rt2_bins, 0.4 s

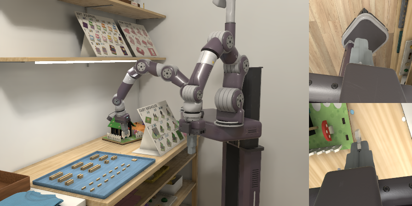R 351 -527 89, -24 -12 -96, -48 88 1, 4. L 300 299 193, 0 0 -100, 48 -88 0, 0. Base. Camera 843 1366 550, -34 -93 -14, -94 34 -1

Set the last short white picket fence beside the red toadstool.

0 121 114 128 129 127 126 254 128 128 128 128 128 128 255 128 128 128
